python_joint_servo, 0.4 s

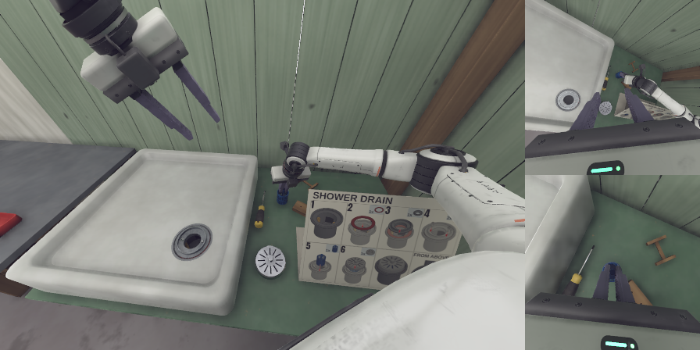R joints 66 52 -83 91 -124 67 61, 571 -325 86, 36 -10 -93, -26 -96 0, 13. L joints 113 16 -84 78 -70 77 64, 511 -59 456, 20 -44 -87, -8 -90 44, 58. Torso joints 386. Base. Head -25 42. Camera 146 -35 621, 68 -31 -67, -42 -91 0
right.servo_j([1.154, 0.906, -1.441, 1.592, -2.172, 1.173, 1.061])
right.gripper.move(0.013)
left.servo_j([1.978, 0.287, -1.467, 1.370, -1.220, 1.345, 1.119])
left.gripper.move(0.058)
torso.move(0.386)
base.move(0.000, 0.000, 0.000)
head.move(-0.429, 0.734)

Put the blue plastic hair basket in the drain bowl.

right.servo_j([1.220, 0.944, -1.398, 1.770, -2.098, 1.293, 1.051])
right.gripper.move(0.010)
left.servo_j([1.985, 0.235, -1.471, 1.291, -1.238, 1.355, 1.055])
head.move(-0.426, 0.733)
